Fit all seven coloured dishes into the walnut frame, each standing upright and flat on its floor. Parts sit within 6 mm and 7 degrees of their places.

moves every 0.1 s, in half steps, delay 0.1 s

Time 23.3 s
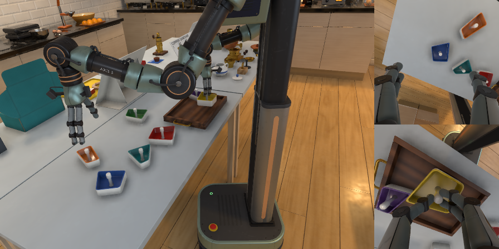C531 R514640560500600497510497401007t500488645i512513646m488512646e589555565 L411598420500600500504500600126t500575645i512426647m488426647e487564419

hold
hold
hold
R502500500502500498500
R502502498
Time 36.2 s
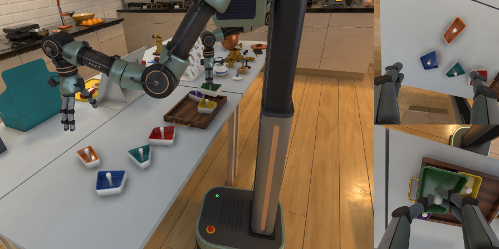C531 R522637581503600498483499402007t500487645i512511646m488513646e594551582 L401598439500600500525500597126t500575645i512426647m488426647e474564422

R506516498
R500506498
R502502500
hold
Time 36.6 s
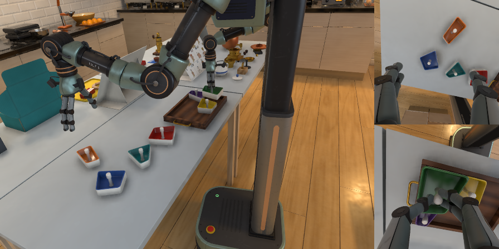C531 R523640581503600498483499401007t500487645i512511646m488513646e595552580 L401598439500600500525500597126t500575645i512426647m488426647e474564422

hold
hold
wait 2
R500496496
hold
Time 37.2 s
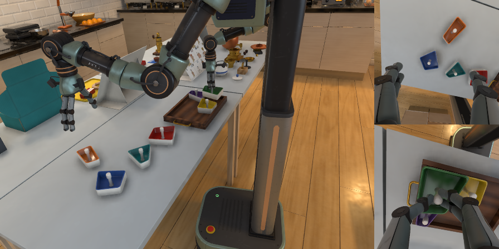C531 R523641581503600498483499401007t500487645i512511646m488513646e595552580 L401598439500600500525500597126t500575645i512426647m488426647e474564422

hold
hold
R500500498
R500502498498502502500
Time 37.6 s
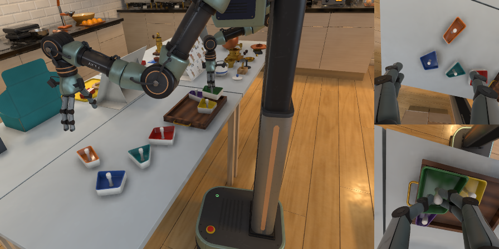C531 R523640581503600499483499401007t500487645i512511646m488513646e595552580 L401598439500600500525500597126t500575645i512426647m488426647e474564422

R502508498
R502512498
R500520498
R502524500
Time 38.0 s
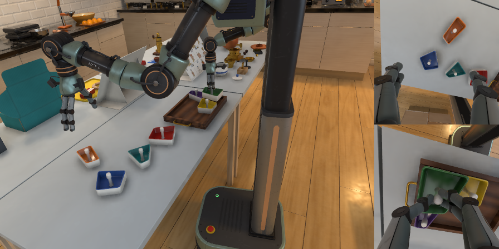C531 R523643581502600497482498402007t500487645i512511646m488513646e595553578 L401598439500600500525500597126t500575645i512426647m488426647e474564422

R502526498
R500524500
R500522498
R502518498
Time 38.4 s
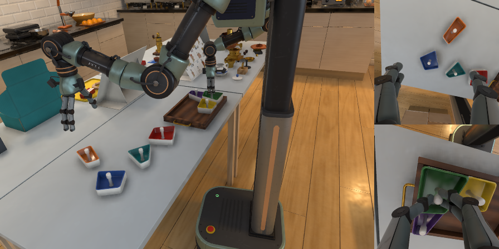C531 R523649581502600497482498402007t500487645i512511646m488513646e593557574 L401598439500600500525500597126t500575645i512426647m488426647e474564422

R502510498
R502504500
hold
hold
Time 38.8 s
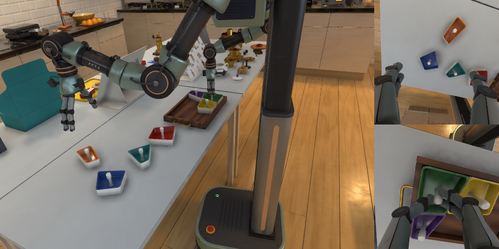C531 R523652581502600497482498402007t500487645i512511646m488513646e592558572 L401598439500600500525500597126t500575645i512426647m488426647e474564422

R500498498t500508497i500493497m500492497
hold
R502500498t500506498i500495498m500494498
Rt500502499i500499499m500498499
R502498500t500499500i500501500m500501500
Rt500498500i500503500m500502500
R502496500t500497500i500504500m500503500
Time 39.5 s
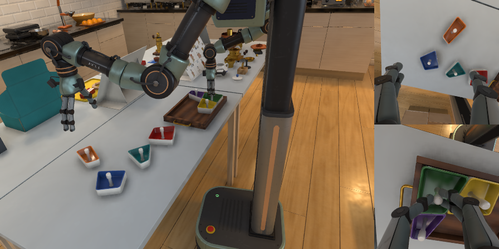C531 R523652581502600498482498402010t500486645i512512646m488514646e592558572 L401598439500600500525500597126t500575645i512426647m488426647e474564422

R502490498t500496500i500504500m500504500
R502480498t500488500i500515500m500513500
R502460500t500485500i500517500m500515500
R500442500i500514500m500512500
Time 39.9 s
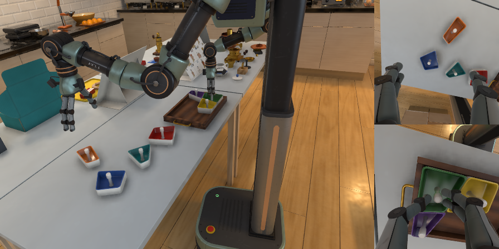C531 R523649581502600498482498402025t500479645i512520647m488522646e593557573 L401598439500600500525500597126t500575645i512426647m488426647e474564422

R502434500502500502500i500507500m500506500
R502432500506500504500t500497500
R502434498
R502436498
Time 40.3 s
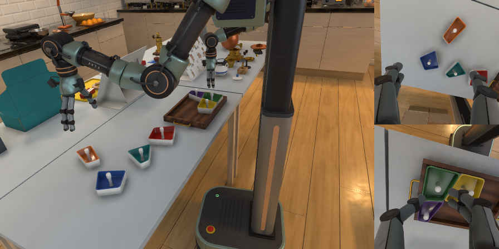C531 R523636581500600500482500402044t500469645i512530647m488530646e596548583 L401598439500600500525500597126t500575645i512426647m488426647e474564422

R502450498
R500468498
R500486498
R502494498
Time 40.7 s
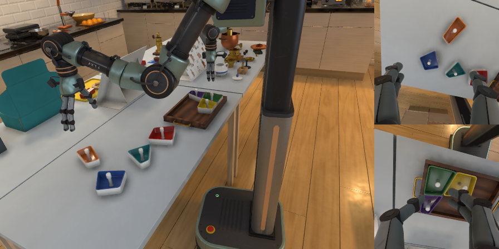C531 R522627581500600500482500402044t500469645i512530647m488530646e594538595 L401598439500600500525500597126t500575645i512426647m488426647e474564422

hold
hold
L504508496t500496500i500504500m500504500
L507520493t500488500i500512500m500512500
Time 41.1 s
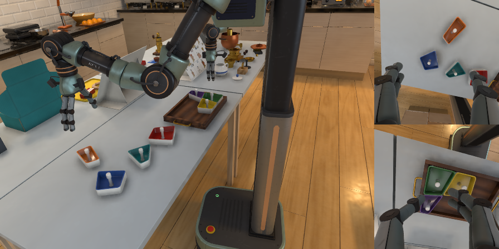C531 R523626581500600500482500402044t500469645i512530647m488530646e594537596 L401598439500600500525500597126t500575645i512426647m488426647e474564422

L513538487500498500500t500488500i500512500m500512500
L518556481500496500500t500490500i500511500m500511500
L522572478t500493500i500511500m500511500
L524582476500496500500t500494500i500511500m500511500
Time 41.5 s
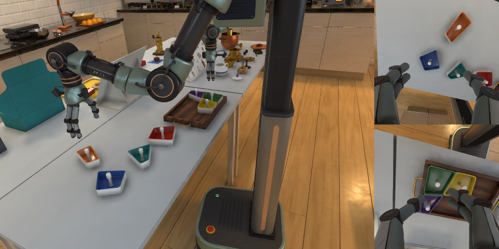C531 R523627581500600500482500402044t500469645i512530647m488530646e594537596 L403608436501600500523500597105t500562646i512440647m488440647e478566420

L526584476500496502500t500494500i500511500m500511500
L526586476500496502500t500494500i500511500m500511500
L526586476502496502500t500493500i500511500m500511500
L524582476502496500500t500492500i500511500m500511500
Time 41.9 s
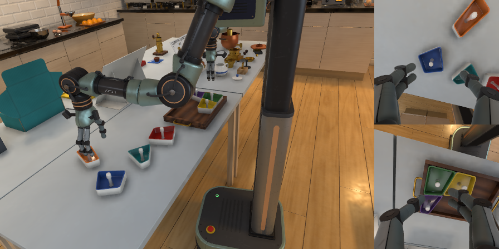C531 R523627581500600500482500402044t500469645i512530647m488530646e594537596 L408626432500600500521500598085t500555646i512453647m488453647e485570417

L524578476500496500500t500491500i500512500m500512500
L520564480500496502500t500491500i500512500m500512500
L515544487t500491500i500505500m500505500
L509526491t500492500i500505500m500505500
